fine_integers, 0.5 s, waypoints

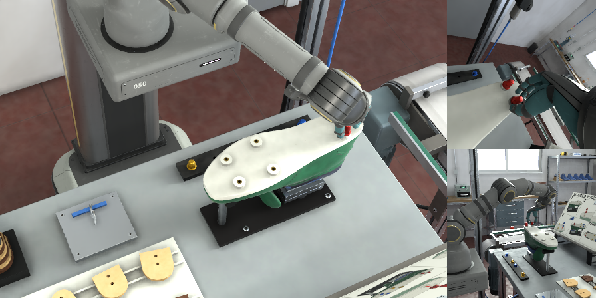R 514 211 204, 0 0 -100, -39 92 0, 22, tips 13 22 104, 20 56 105, 5 57 105. Base. Camera 1105 -370 1223, -51 29 -81, 44 90 5
51424,21148,20432,-6205,30762,-22,2164,1284,2220,10436,1994,5632,10524,494,5656,10488,0,0,0

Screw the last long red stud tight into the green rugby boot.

51396,21120,20365,-6226,30798,10,1226,1284,2720,10436,1994,5132,10524,494,5256,10488,-1,0,1
